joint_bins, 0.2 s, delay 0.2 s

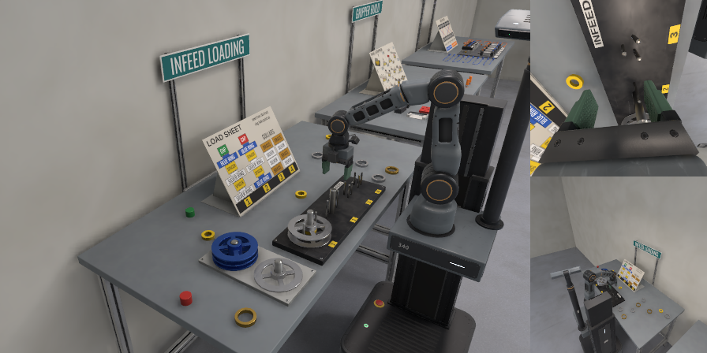R joints 77 0 122 0 59 -76, 140 -331 130, 0 1 -100, 1 100 1, 73. Torso joints 448. Base. Camera 1349 209 824, -72 -51 -48, -57 82 -1

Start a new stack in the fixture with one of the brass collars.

156 144 116 130 125 98 197 128 128 128 128
